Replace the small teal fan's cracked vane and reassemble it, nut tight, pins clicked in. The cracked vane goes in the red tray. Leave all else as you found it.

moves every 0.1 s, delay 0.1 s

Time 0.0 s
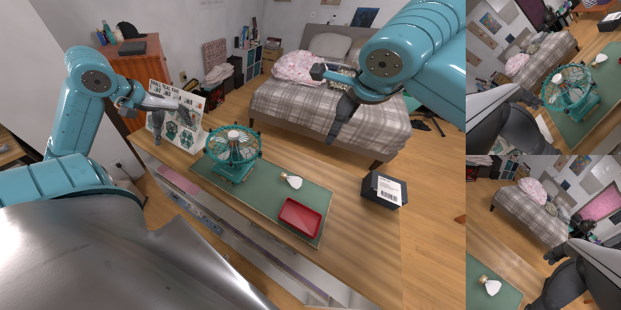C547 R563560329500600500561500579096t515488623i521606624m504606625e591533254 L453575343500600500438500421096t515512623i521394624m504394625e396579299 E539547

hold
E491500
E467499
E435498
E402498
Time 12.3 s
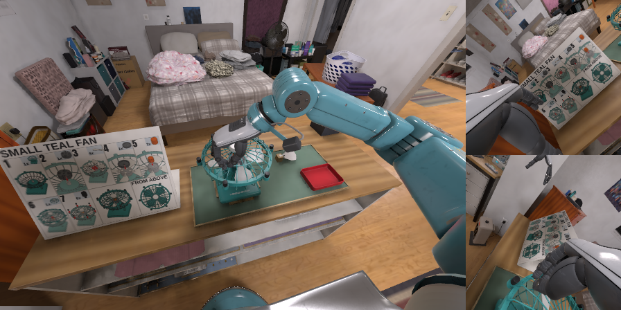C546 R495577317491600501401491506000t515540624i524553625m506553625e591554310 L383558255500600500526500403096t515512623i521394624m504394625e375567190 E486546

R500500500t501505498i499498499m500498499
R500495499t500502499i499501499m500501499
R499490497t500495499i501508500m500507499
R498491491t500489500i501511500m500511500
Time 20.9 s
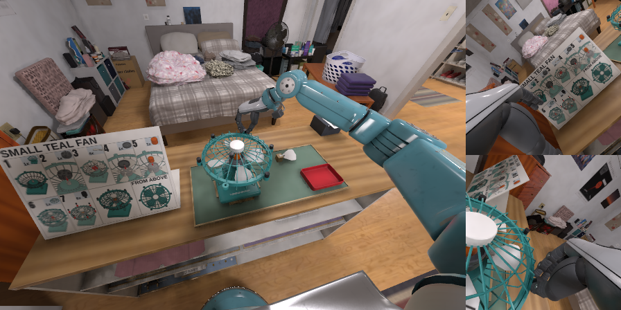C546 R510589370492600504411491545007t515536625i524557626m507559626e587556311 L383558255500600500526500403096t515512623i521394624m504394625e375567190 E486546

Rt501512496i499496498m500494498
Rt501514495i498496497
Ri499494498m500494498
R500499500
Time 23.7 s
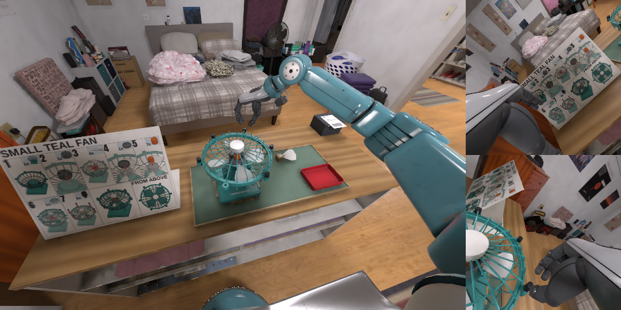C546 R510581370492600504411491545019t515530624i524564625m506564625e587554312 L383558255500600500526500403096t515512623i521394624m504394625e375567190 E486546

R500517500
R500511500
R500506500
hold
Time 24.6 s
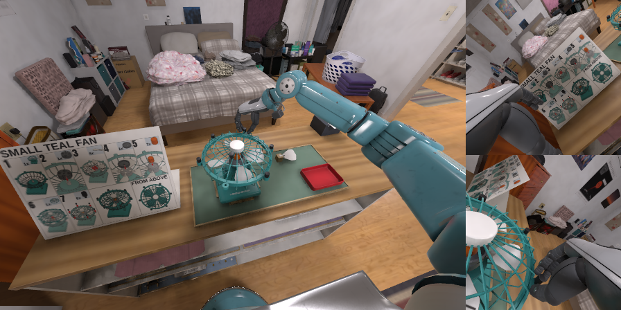C546 R510589370492600504411491545013t515533624i524562625m506561626e587558311 L383558255500600500526500403096t515512623i521394624m504394625e375567190 E486546

Rt500505500i500496500m500494500
Rt500505500i500496500m500494500
Rt500503499i500499500m500498499
Rt501509497i499498499m500497497
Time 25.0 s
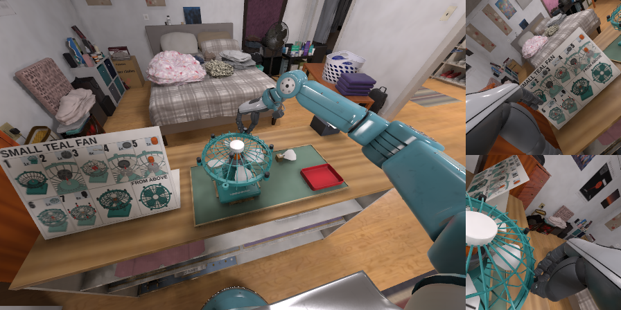C546 R510589370492600504411491545007t515535625i524558626m506557627e587558311 L383558255500600500526500403096t515512623i521394624m504394625e375567190 E486546

Rt501515494i499495498m499494496
Rt501516494i499494497m499493496
R500499500i499492497m499491496
R499496500
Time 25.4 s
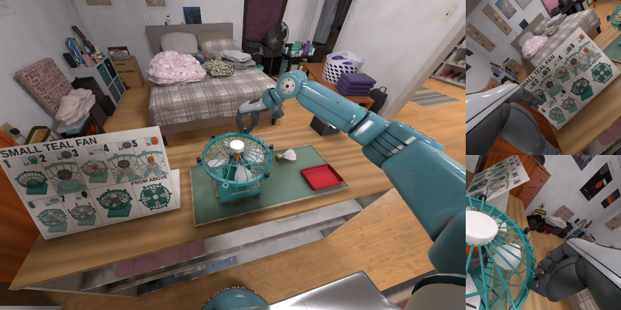C546 R510589370492600504411491545004t516538624i524559625m506556625e587558311 L383558255500600500526500403096t515512623i521394624m504394625e375567190 E486546

R499491500i498491497m500493497
R499484500m500494498
R500480499
R500478496
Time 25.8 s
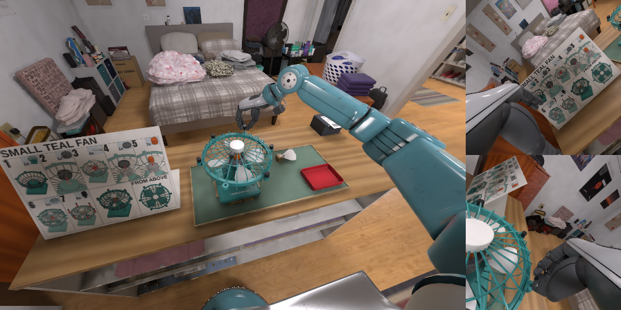C546 R510585370492600504411491545003t516539624i525559625m506554624e587556312 L383558255500600500526500403096t515512623i521394624m504394625e375567190 E486546

R498478491
R496485481e508492498
R494493470m500497498
R493499463
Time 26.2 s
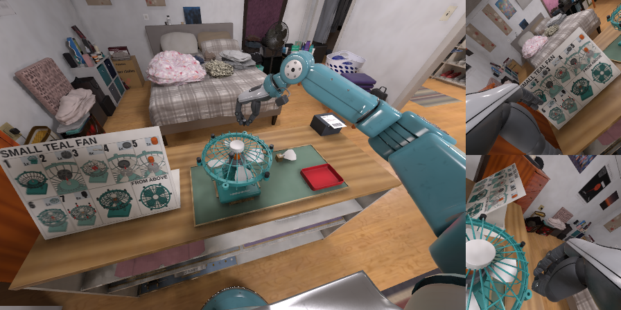C546 R509577365492600505411491545003t516539624i525559625m506553624e588553312 L383558255500600500526500403096t515512623i521394624m504394625e375567190 E486546

R493501462
R494502472
R497505484
R498509494
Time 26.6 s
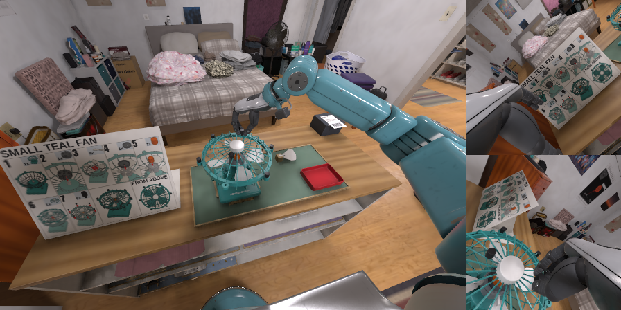C546 R507577351492600505411491545003t516539624i525559625m506554624e594553309 L383558255500600500526500403096t515512623i521394624m504394625e375567190 E486546

R500511498
R500508500
hold
Rt500513495i497490496m501497499
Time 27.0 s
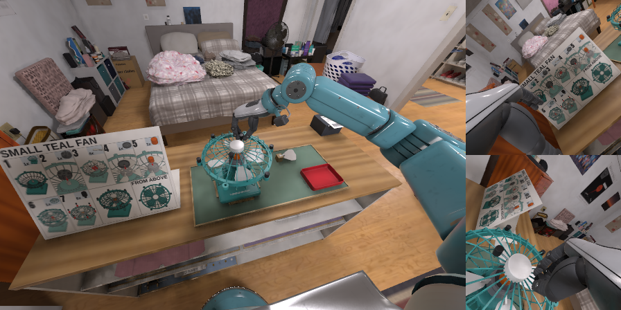C546 R506581350492600504411491545003t516539624i525559625m506554624e594555308 L383558255500600500526500403096t515512623i521394624m504394625e375567190 E486546

hold
hold
Rt500509497i498493498m500498499
Rt500503499i500498499m500499499
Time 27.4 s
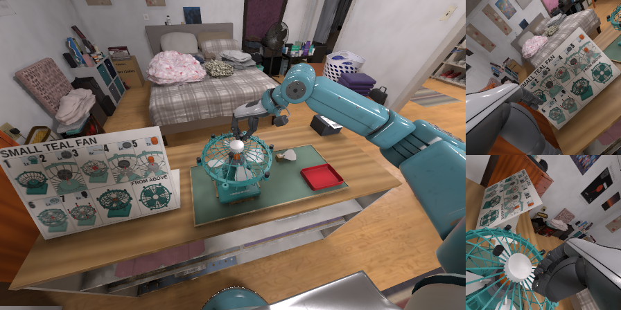C546 R506581350492600504411491545003t516539624i524559625m506554624e594555308 L383558255500600500526500403096t515512623i521394624m504394625e375567190 E486546

Rt500499500i500501500m500501500
Ri500501500
Rt499498500i500502500m500502500
Rt499498500i500502500m500503500
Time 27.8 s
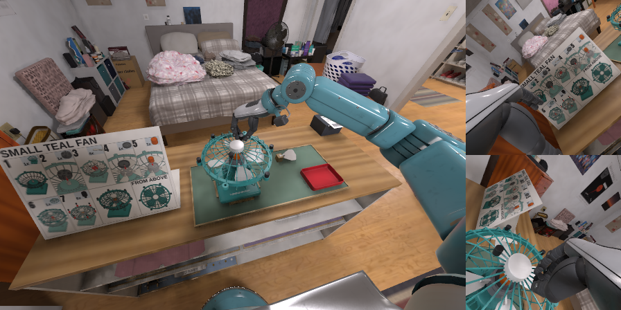C546 R506581350492600504411491545007t516537624i525562626m506555624e594555308 L383558255500600500526500403096t515512623i521394624m504394625e375567190 E486546

Rt499494500i500504500m500508500
Ri499504500m500508501
Ri499502500
Rt500497500i499499500
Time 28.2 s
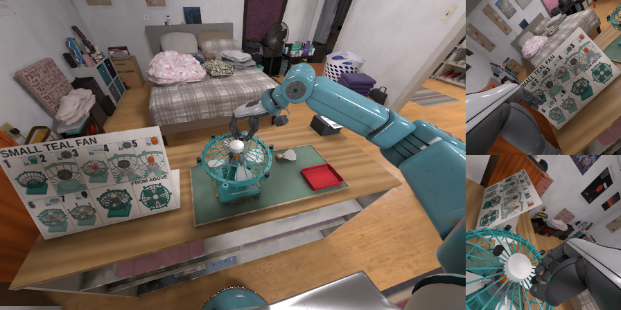C546 R506581350492600504411491545018t515531624i524566625m506563625e594555308 L383558255500600500526500403096t515512623i521394624m504394625e375567190 E486546

R500498500
R500491500
R499483500
R496483498500502500500
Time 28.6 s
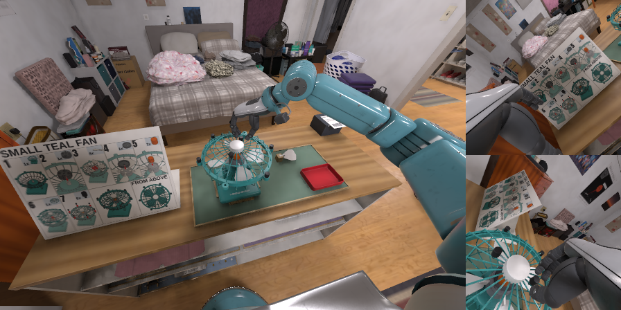C546 R506579350492600504411491545019t515530624i524564625m506564625e594554309 L383558255500600500526500403096t515512623i521394624m504394625e375567190 E486546

R490487495500505500500
R481493490500510500500
R471498485500515500500
R460500480500520500500
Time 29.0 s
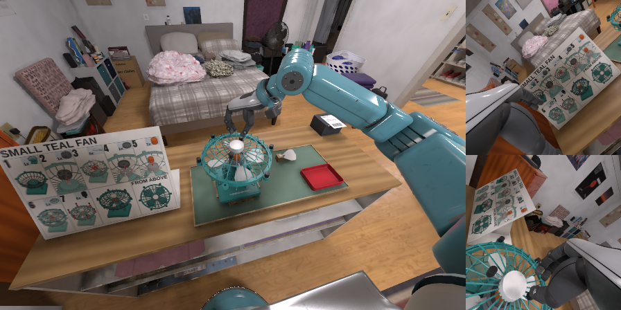C546 R501574347493600505417491554020t515529624i524564625m506564625e591552311 L383558255500600500526500403096t515512623i521394624m504394625e375567190 E486546

R454500477500524500500e454495517
R452500476500525500500e445493516
R455500477501524500500
R464502481501519500500
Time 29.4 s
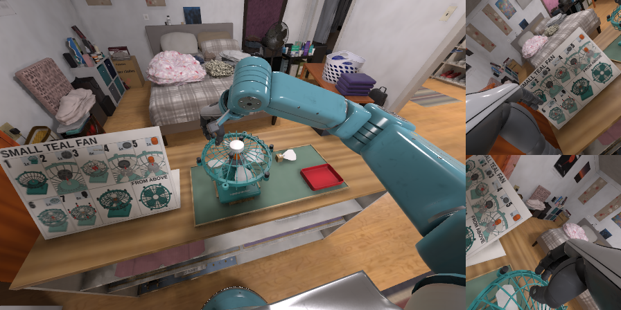C546 R482574338495600507439491579020t515529624i524564625m506564625e573551317 L383559255500600500526500403096t515512623i521394624m504394625e375567190 E486546

R474505486500514500500
R484514492500508500500
R492522496500504500500
R497527498
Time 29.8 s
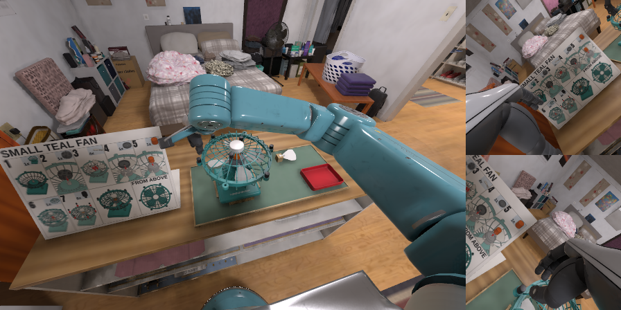C546 R472578332496600508454491588020t515529624i524564625m506564625e556551318 L383559255500600500526500403096t515512623i521394624m504394625e375567190 E486546

R499526499
R500522500
R501516500
R501508500
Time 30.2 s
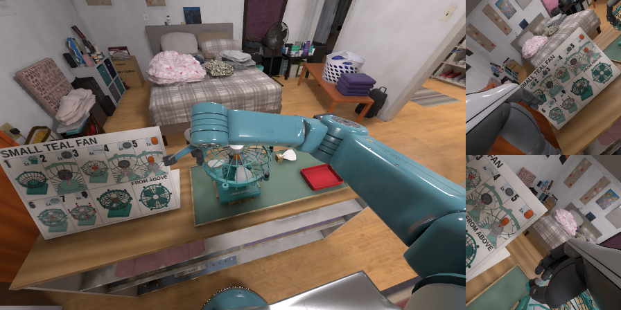C546 R472588332496600508455491589020t515529624i524564625m506564625e556557317 L383559255500600500526500403096t515512623i521394624m504394625e375567190 E486546

hold
hold
Rt500502501i500496500m500497500
R500502500t500504501i500495500m500495500
R500503501i500495500
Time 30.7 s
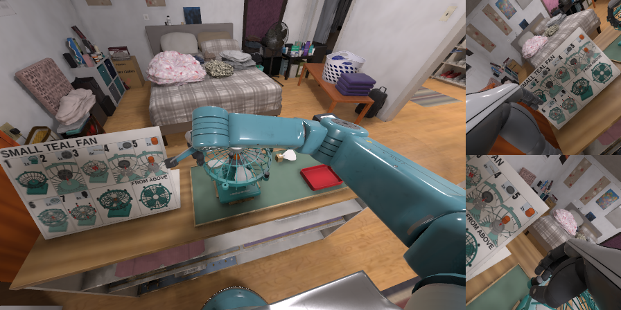C546 R472589332496600508455491589017t515530624i524562626m506563625e556558317 L383559255500600500526500403096t515512623i521394624m504394625e375567190 E486546

R500503501t500506500i500494500m500495500
Rt500506500i500498500m500495500
Rt500506500i500500499
Rt500502499i500497499m500500499
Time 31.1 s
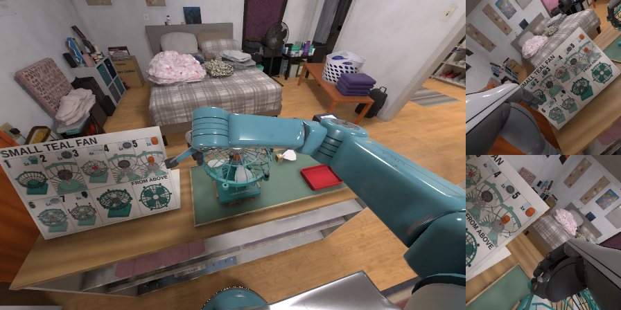C546 R472589332496600508455491589008t515535625i524558626m506558625e556558317 L383559255500600500526500403096t515512623i521394624m504394625e375567190 E486546

Rt500508497i499494498m500497498
Rt501513495i498491498m500494497
Rt501516494i498491497m499493497
R500500500t501513496i499492498m499494498
R500496500t501513495e500494502
R500490500i498492497
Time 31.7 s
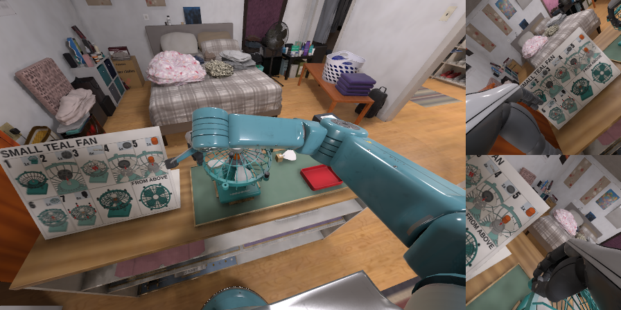C546 R472589332496600508455491589005t515537624i524557626m506557625e556558317 L383559255500600500526500403096t515512623i521394624m504394625e375567190 E486546

R500482500t501514495m500494497
R500475500i497491497
R505476501t502514495
R511481504
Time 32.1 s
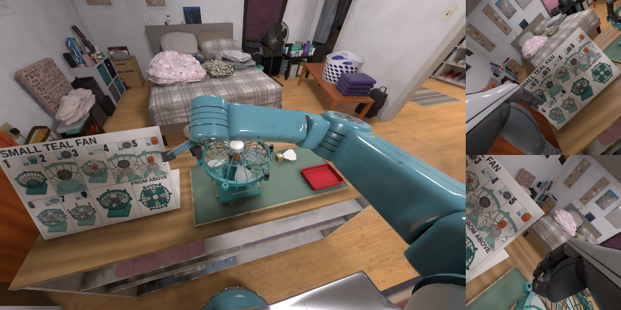C546 R472583332496600508455491589004t515537624i524557626m506556625e556554318 L383558255500600500526500403096t515512623i521394624m504394625e375567190 E486546

R523489508
R532495511
R536499512
R534501511e536499495
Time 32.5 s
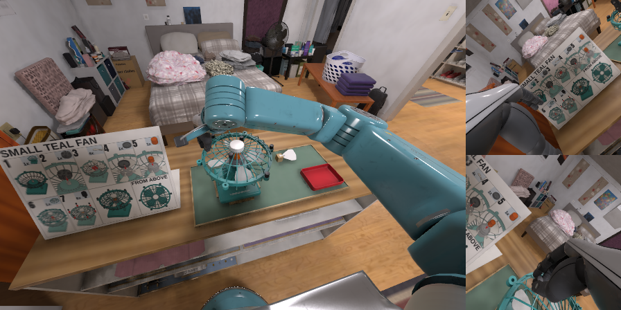C546 R480577335496600508455491589004t515537624i524557626m506556625e564552318 L383558255500600500526500403096t515512623i521394624m504394625e375567190 E486546

R524503508
R513505504
R505509502
R501511501
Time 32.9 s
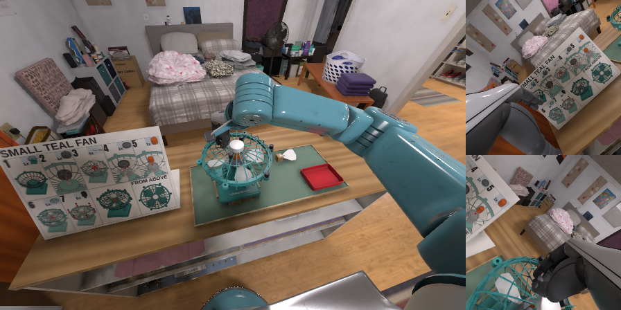C546 R491578339496600508455491589004t515537624i524557626m506556625e575552316 L383558255500600500526500403096t515512623i521394624m504394625e375567190 E486546

R500508500
hold
hold
Rt502513495i498491496
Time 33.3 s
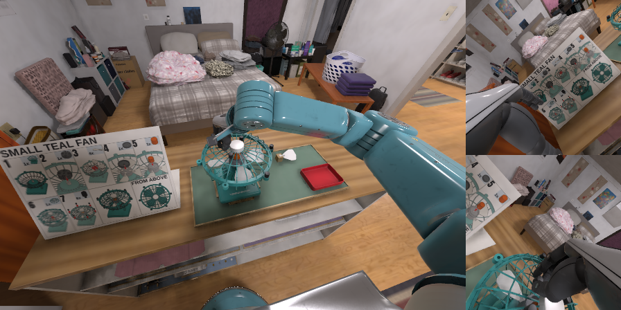C546 R491581339496600508455491589004t515537624i524557626m506556624e576554316 L383558255500600500526500403096t515512623i521394624m504394625e375567190 E486546

Rt501506498i499496498m500498499
Rt500499500i500501500m500501500
hold
Rt500498500i500502500m500502500
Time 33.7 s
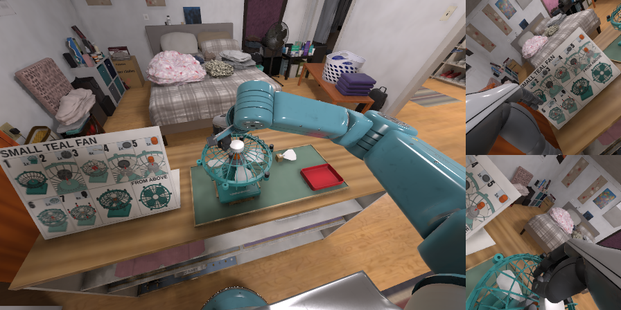C546 R491581339496600508455491589006t515536624i524558626m506557624e576554316 L383558255500600500526500403096t515512623i521394624m504394625e375567190 E486546

Rt500498500i500502500m500502500
Rt500496500i499503500m500504500
Rt500492501i499507500m500507501
Rt500491501i500505500m501507501
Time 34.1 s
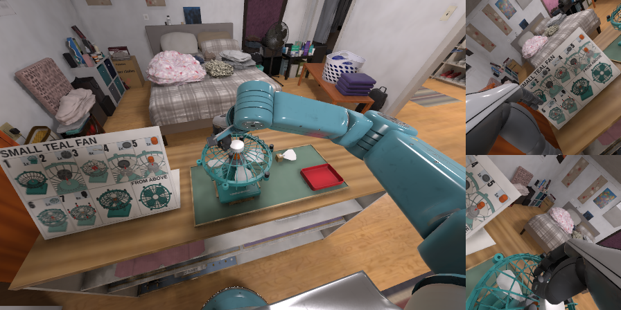C546 R491581339496600508455491589010t515536623i524561626m506560624e576554316 L383558255500600500526500403096t515512623i521394624m504394625e375567190 E486546

Rt500489501m501503500
Rt500489501i501500499m501500500
R500495499m500499500
R500486499t500489502
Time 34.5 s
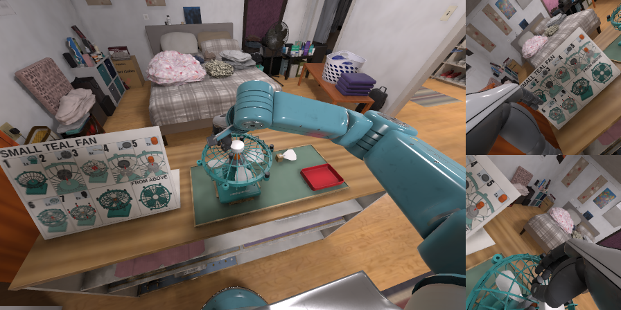C546 R491581339496600508455491589017t516532623i524564625m507565625e576554316 L383558255500600500526500403096t515512623i521394624m504394625e375567190 E486546

R503481500500501500500t500496501
R507483501500502500500t500503500
R516489504500505500500t500506500
R528495507500508500500
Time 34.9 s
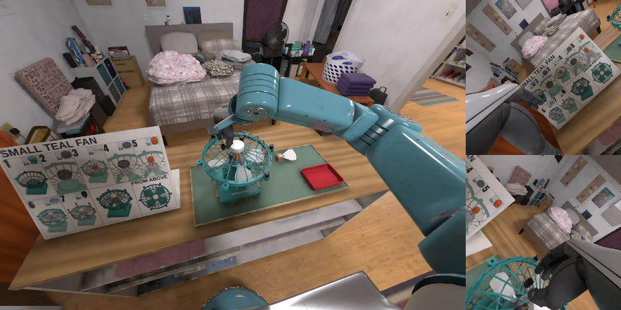C546 R493575339496600508457491590024t515526624i524564625m506564625e576551316 L383558255500600500526500403096t515512623i521394624m504394625e375567190 E486546

R540499509500512500500
R550501511500515500500e535497487
R554500512500516500500e537495484
R554500512500516500500e538496481
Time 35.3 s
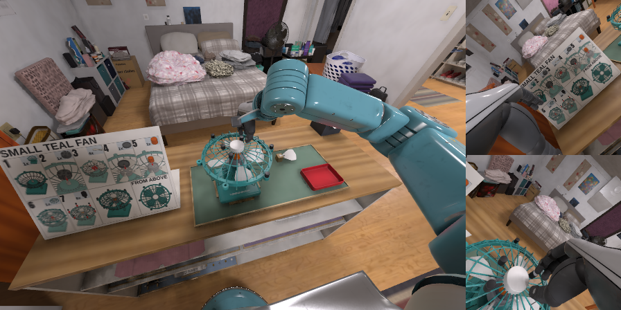C546 R511574343497600509474491596020t515529624i524564625m506564625e587550313 L383558255500600500526500403096t515512623i521394624m504394625e375567190 E486546

R547501510500514500500
R537503508500511499500
R524510505500508499500
R513519503
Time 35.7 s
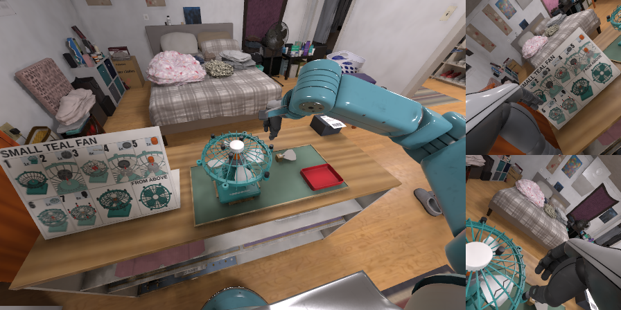C546 R529575348499600509492491599020t515529624i524564625m506564625e600549306 L383558255500600500526500403096t515512623i521394624m504394625e375567190 E486546

R506525502500502500500
R502528501
R500526500
R500521499
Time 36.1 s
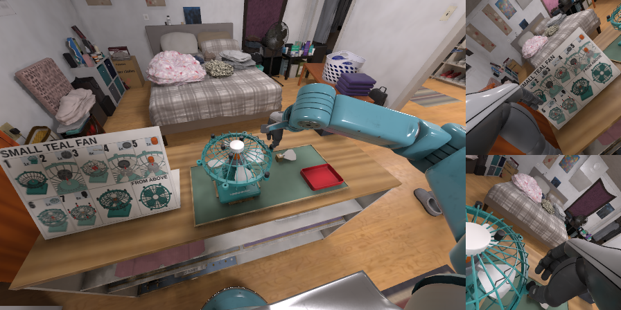C546 R532586348499600509495491599020t515529624i524564625m506564625e603553303 L383558255500600500526500403096t515512623i521394624m504394625e375567190 E486546

R500512500
R500505500
hold
hold
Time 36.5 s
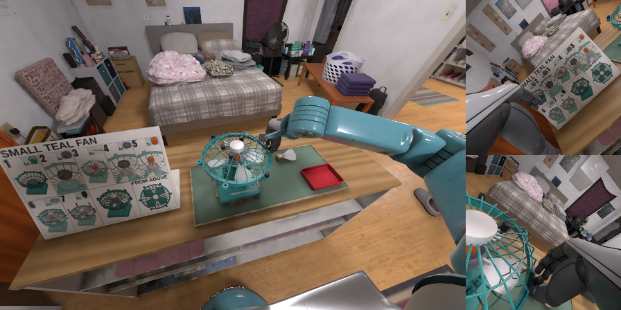C546 R532590348499600509495491599020t515530624i524564625m506564625e604556302 L383558255500600500526500403096t515512623i521394624m504394625e375567190 E486546

hold
R500499500
R500498499
hold
R500499500
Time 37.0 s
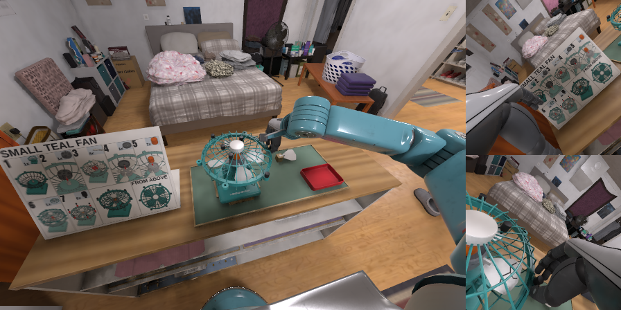C546 R532589348499600509495491599020t515530624i524564625m506564625e604555302 L383558255500600500526500403096t515512623i521394624m504394625e375567190 E486546

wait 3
Rt500505500i500496500m500495500
hold
Rt500505500m500495500
Rt500505500i500496500m500495500
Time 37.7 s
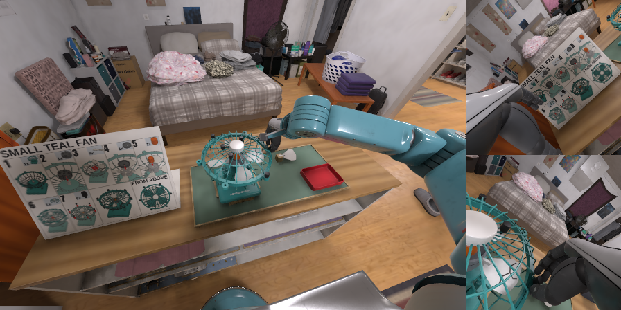C546 R532589348499600509495491599014t515533625i524562625m506561625e604555302 L383558255500600500526500403096t515512623i521394624m504394625e375567190 E486546

Rt500505500i500496500m500495500
Rt500501500m500500499
Rt500499499i499496500m500501499
Rt500505499i499499500m500497499
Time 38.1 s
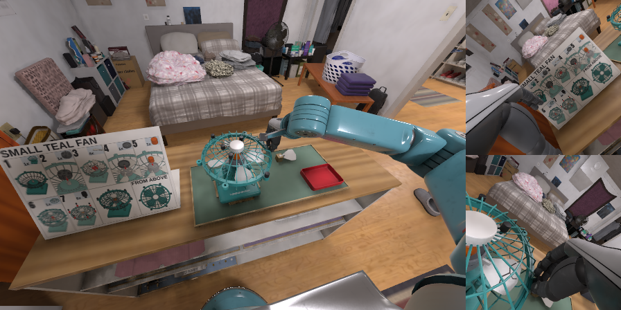C546 R532589348499600509495491599008t515535625i524558625m507558626e604555302 L383558255500600500526500403096t515512623i521394624m504394625e375567190 E486546

Rt501511497i499497499m500493498
Rt501514496i499496498m499492498
R500498500
R500494500
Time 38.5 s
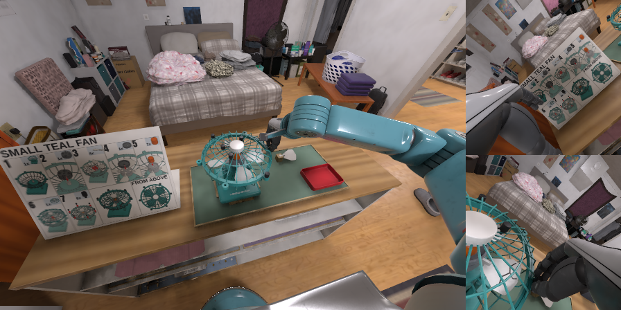C546 R532589348499600509495491599006t515537625i524557625m507558626e604555302 L383558255500600500526500403096t515512623i521394624m504394625e375567190 E486546

R500487500
R499479500t501513496i499495498m500493497
R497474500500501500500t501514495i498493497m500493496e495487507
R493477498499502499500t501509497i499496499m500496498
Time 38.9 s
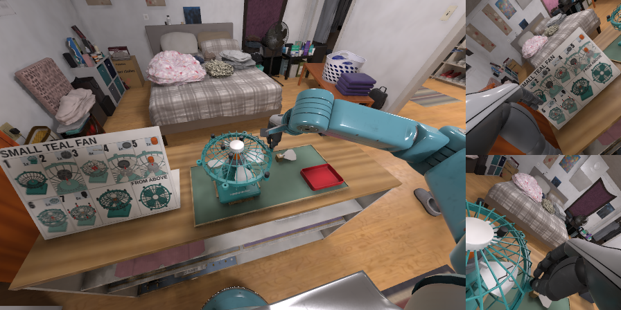C546 R531584348499600509495490599000t516544623i523555624m506553624e603554303 L383558255500600500526500403096t515512623i521394624m504394625e375567190 E486546

R485483497500505500500t501508497i499496499
R481491497500507500500t499495503i501501502m501500502
R487497498t499497502i501498501m501498502
Ri501497501
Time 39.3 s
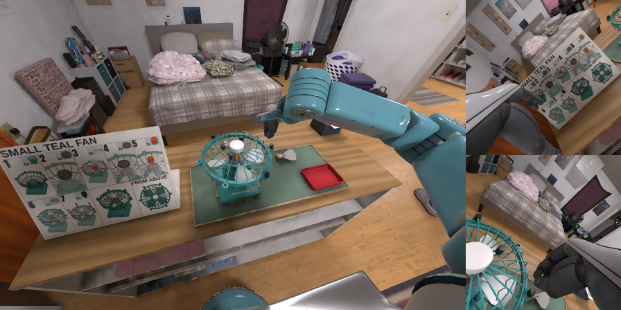C546 R526577347500600509502491600000t516545623i523555625m506552624e596551308 L383558255500600500526500403096t515512623i521394624m504394625e375567190 E486546

Ri500498500m500499500
Rt500504499i499498499m500498499
R501496500t500501499i499500499m500501499
R503491500500499500500t500494500i500505500m500506500
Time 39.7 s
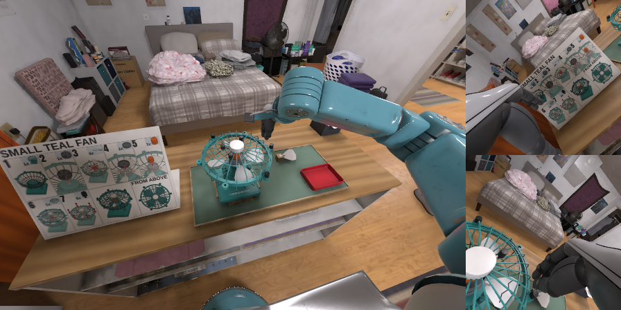C546 R525577347500600509503491600000t516543624i524553626m507551626e595551309 L383558255500600500526500403096t515512623i521394624m504394625e375567190 E486546

R509491501500497500500t499488500i501510500m500511500
R516497503500495500500t499487501i500510500m500511500
R516507503500495500500
R511517502500496500500
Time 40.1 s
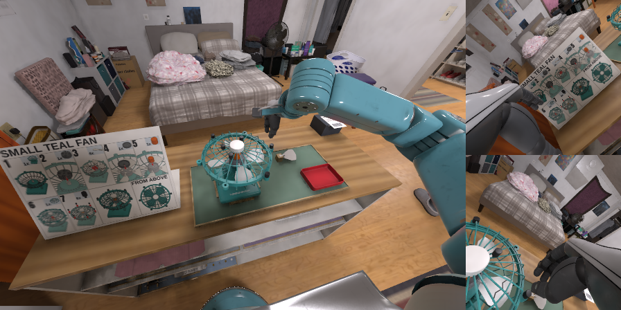C546 R529574347500600509499491600012t515534624i524561625m507561625e599549307 L383558255500600500526500403096t515512623i521394624m504394625e375567190 E486546

R505524501
R501529500
R500526500
R500520500
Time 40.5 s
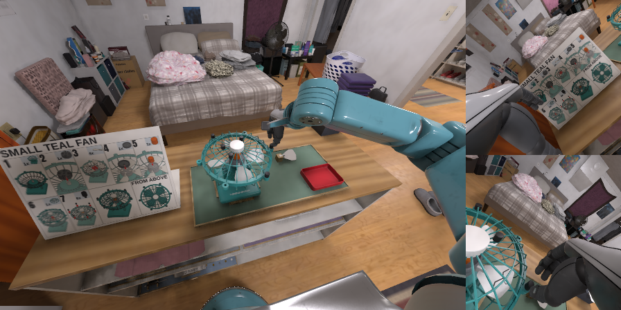C546 R532583348500600509495491599019t515530625i524564625m507564625e603553303 L383558255500600500526500403096t515512623i521394624m504394625e375567190 E486546

R500511500
R500504500
hold
hold
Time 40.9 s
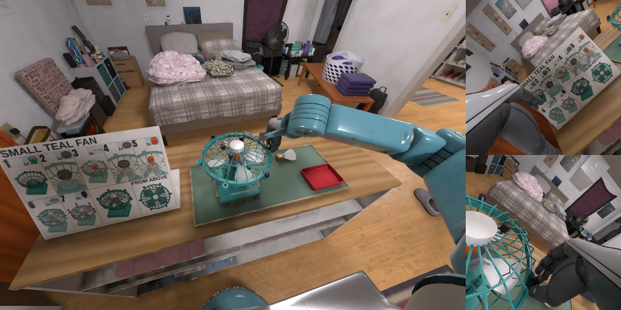C546 R532589348500600509495491599019t515530625i524564625m507564625e604555302 L383558255500600500526500403096t515512623i521394624m504394625e375567190 E486546

R500500500t500506500i500497500m500496500
R500501500t500507500i500496500m500495500
Ri500496500m500495500
Rt500506500i500495500m500495500
Rt500505500i500495500m500499500
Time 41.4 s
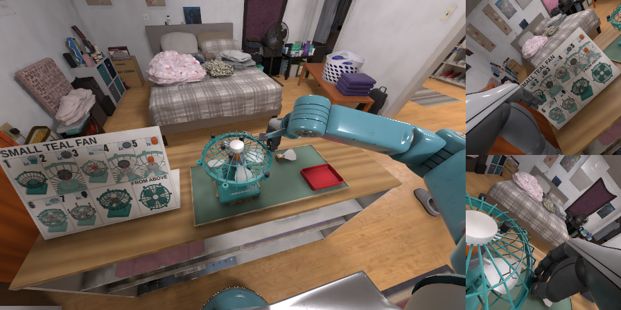C546 R532589348500600509495491599009t515536625i524561625m507559625e604555302 L383558255500600500526500403096t515512623i521394624m504394625e375567190 E486546

Rt500500499i500497500
Rt501506498i499498499m499497499
Rt501512495i499496498m499493497
R500499500
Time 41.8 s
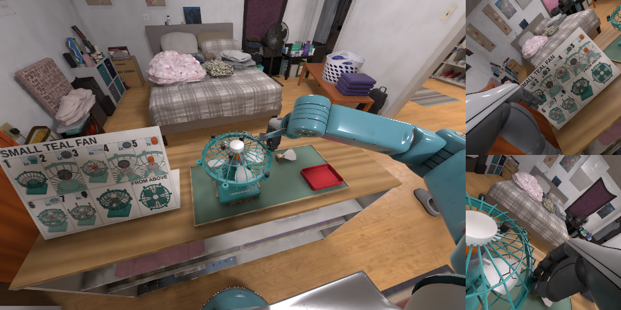C546 R532589348500600509495491599007t515536625i524559626m506558626e604555302 L383558255500600500526500403096t515512623i521394624m504394625e375567190 E486546

R500495501t501512496i499495498
R499489501
R499481501t501512496i499494498
R498479500t501513496i499493498m500494498
